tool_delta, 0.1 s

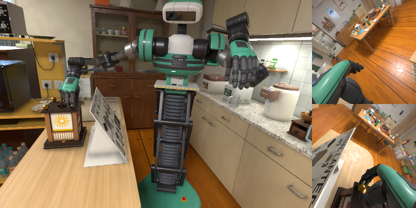R -388 303 821, 0 100 6, -2 6 -100, 19, tips 14 29 124, 24 62 124, 6 64 124, -10 41 57, -21 41 52. L 263 98 588, 0 100 0, 10 0 99, 96, tips 15 12 123, 21 -106 124, 4 -106 125, -13 -107 122, -28 -104 102. Base. Camera 1367, 2 32 95, 100 -6 0

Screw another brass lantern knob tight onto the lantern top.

R499502500500503558485t502509497i499497499m500496499r500500500l500501500 L500499500 B500500500
